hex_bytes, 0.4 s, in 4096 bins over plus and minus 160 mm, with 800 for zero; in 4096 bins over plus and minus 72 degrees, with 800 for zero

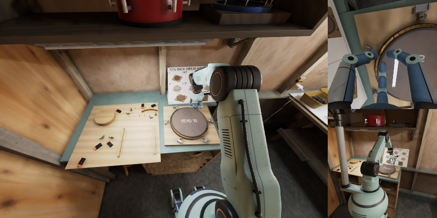R 255 622 553, 24 97 -2, -57 12 -81, 23, tips 0 -19 146, 17 9 146, -17 10 147. Base. Head -5 50. Camera 708, 0 77 64, 100 0 0

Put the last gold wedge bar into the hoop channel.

501A036CC7DF798718D318007F18018008008007F0800803800800800800800
